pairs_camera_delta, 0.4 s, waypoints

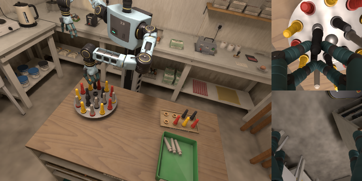R -528 -459 1171, -13 70 70, 76 52 -39, 112, tips 19 -66 131, 19 66 131, -19 66 131, -19 -66 131. L -284 -59 955, -12 70 70, 80 49 -35, 10, tips 19 12 129, 19 -14 130, -19 -5 128, -19 5 128. Base. Camera 829, 13 -70 -70

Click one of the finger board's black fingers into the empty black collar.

R: position x=+1 y=+0 z=+0 rotation rx=-0.1 ry=+0.0 rz=+0.0 | L: position x=-5 y=+15 z=+15 rotation rx=-0.2 ry=-0.4 rz=+0.4 grip=-10 thumb thumb_x=+0 thumb_y=-22 thumb_z=-12 index index_x=+0 index_y=+37 index_z=-25 middle middle_x=+0 middle_y=+31 middle_z=-24 ring ring_x=+0 ring_y=-30 ring_z=-24 | base forward=+0 left=+0 turn_left=+0.0
